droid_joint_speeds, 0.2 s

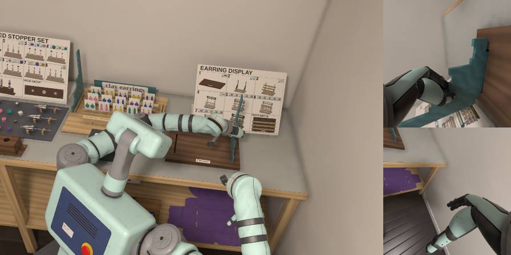R joints 134 121 -60 132 -125 147 -166, 358 -351 195, -23 13 -96, 84 -47 -26, 81, tips 13 -10 103, 18 89 104, 3 90 105. L joints 115 25 -62 62 62 -76 14, 773 -49 108, 64 40 -66, -53 85 0, 1, tips 13 -32 104, 17 -46 106, 3 -46 105. Torso joints 61. Base. Camera -275 -558 1089, 62 44 -65, 65 -75 11

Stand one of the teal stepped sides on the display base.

[0.00, 0.00, 0.00, 0.00, 0.00, 0.00, 0.00, 0.00, 0.000, 0.000, 0.000, 0.000, 0.000, 0.000, 0.000, 0.000, 0.000, 0.01, -0.03, 0.00, -0.03, -0.01, 0.01, 0.00, 1.00, 0.000, 0.000, 0.000, 0.000, 0.000, 0.000, 0.000, 0.000, 0.000, 0.000, 0.000, 0.000, 0.00]
